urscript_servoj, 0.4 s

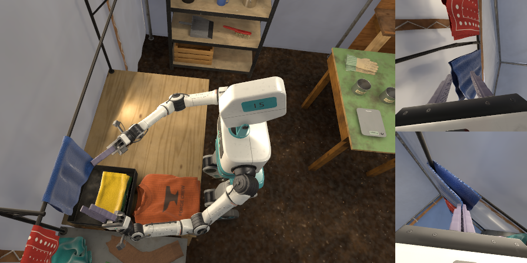R joints 74 5 -62 63 -134 -6 79, 701 153 1241, 58 74 34, 56 -5 -83, 3. L joints 41 25 -7 65 -10 38 -54, 709 332 1201, 65 -29 70, -72 6 69, 58. Torso joints 337. Base. Camera 341 550 2304, -7 -45 -89, -100 4 6
servoj([1.2916, 0.0879, -1.0833, 1.0957, -2.3370, -0.0974, 1.3854]) # right
rq_move(249) # right
servoj([0.7075, 0.4412, -0.1147, 1.1322, -0.1662, 0.6698, -0.9508]) # left
rq_move(139) # left
set_torso([0.337])
set_base([0.000, 0.000, 0.0000])

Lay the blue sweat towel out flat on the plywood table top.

servoj([1.2582, 0.0847, -1.0116, 1.1570, -2.3376, -0.0023, 1.3571]) # right
rq_move(255) # right
rq_move(138) # left
set_base([0.000, 0.000, 0.0001])
